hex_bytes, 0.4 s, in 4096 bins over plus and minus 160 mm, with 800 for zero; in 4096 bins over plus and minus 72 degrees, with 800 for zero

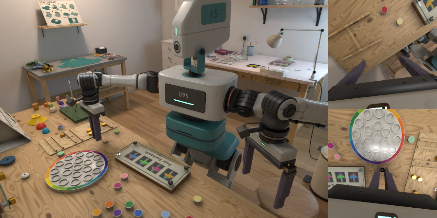R -307 525 842, -1 100 0, -67 -1 74, 16. L 269 491 500, 0 100 1, -31 -1 95, 128. Base. Camera 617, -1 43 90, 100 3 0

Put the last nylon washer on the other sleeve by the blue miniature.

6904028667FE80173CED6800800800800800800000800800800
